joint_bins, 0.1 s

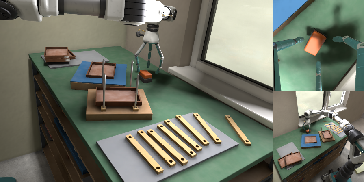R joints 50 88 -54 59 -87 83 -138, 400 -741 861, 0 0 -100, 30 -95 0, 92, tips 0 -53 199, 46 26 200, -45 26 199. Torso joints 323. Base. Camera -722 -491 1290, 88 -16 -44, -14 -99 8

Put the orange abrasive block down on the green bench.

125 126 127 126 129 124 127 135 128 128 128 128 128 128 128 128 128 128 128 128 128
